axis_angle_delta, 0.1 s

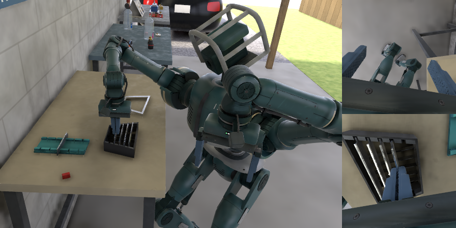R 373 -209 67, -4 -4 -100, 77 -64 -1, 2. L 395 300 241, 0 0 -100, 47 -88 0, 110. Base. Camera 845 588 656, -60 -64 -48, -75 65 7

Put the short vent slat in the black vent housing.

right position: 0.2 0.2 -0.2; rotation: -0.23 -0.93 -0.28 0.1; gripper: 0.0
left position: 0.0 0.0 0.0
base: 0.0 0.0 0.0
